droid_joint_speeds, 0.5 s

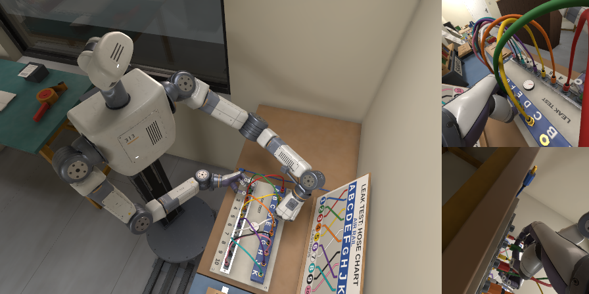R joints 20 -3 -89 75 -75 -45 20, 403 240 48, 99 5 -14, -4 100 8, 1, tips 16 36 105, 19 57 108, 7 46 62, -10 43 56, -22 42 51. L joints 44 29 -34 60 84 -92 -66, 549 219 78, -29 -6 -96, -13 99 -2, 1, tips 14 -35 124, 16 -56 125, 7 -45 63, -10 -43 56, -22 -42 51. Torso joints 849. Base. Camera 781 -212 1203, -45 37 -81, 72 69 -8

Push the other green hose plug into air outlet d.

[0.01, 0.02, -0.01, -0.06, -0.08, 0.02, 0.19, 1.00, 0.000, 0.000, 0.000, 0.000, 0.000, 0.000, 0.000, 0.000, 0.000, 0.000, 0.000, 0.000, 0.000, 0.000, 0.000, 0.00, -0.03, -0.01, -0.09, -0.01, 0.02, -0.07, 0.99, 0.000, 0.000, 0.000, 0.000, 0.000, 0.000, 0.000, 0.000, 0.000, 0.000, 0.000, 0.000, 0.000, 0.000, 0.000, 0.000, 0.000, 0.000, 0.000]
